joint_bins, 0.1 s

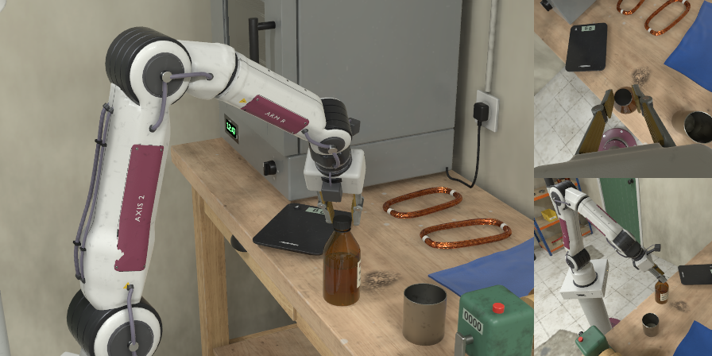R joints 35 7 115 39 38 -72, 493 -204 1062, 56 8 -83, 15 -99 0, 38. Camera -942 -676 1780, 84 37 -39, 39 -92 -2

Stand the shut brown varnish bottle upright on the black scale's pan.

128 128 128 128 128 129 0
